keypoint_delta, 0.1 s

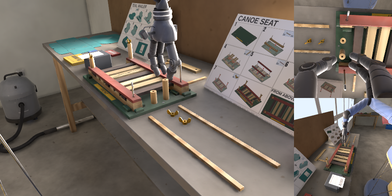R 39 308 841, 0 100 0, -49 0 87, 36, tips 0 -30 176, 15 28 178, -15 28 178. Base. Camera 1244, -3 43 90, 100 8 0

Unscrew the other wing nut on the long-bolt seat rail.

R489486532492499500507500498t500500500i500500500m500500500 B500500500
